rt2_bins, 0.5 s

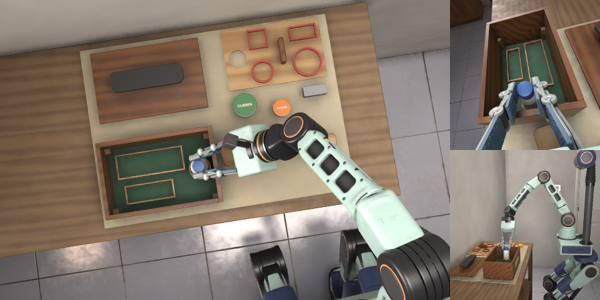R 463 260 125, 0 72 -69, 100 0 -1, 26. Base. Camera 389 236 1406, 7 -3 -100, -22 -98 1

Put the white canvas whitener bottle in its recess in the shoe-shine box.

0 128 128 115 128 128 128 255 128 128 128
